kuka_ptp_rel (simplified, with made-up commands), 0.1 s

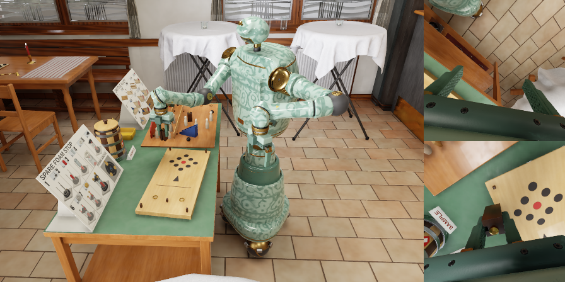R joints 61 -23 3 57 41 -147 27, 584 -61 148, 0 -1 -100, -68 74 -1, 29. L joints 36 94 -34 125 122 -102 65, 337 422 199, 0 0 -100, 0 100 0, 110. Torso joints 339. Base. Camera 1032 1328 942, -40 -76 -51, -88 47 -2

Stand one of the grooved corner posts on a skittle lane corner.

R: PTP_REL {A1 1.53, A2 -0.08, A3 -4.97, A4 -3.56, A5 3.20, A6 2.83, A7 1.92}
R: GRIP(19.3)
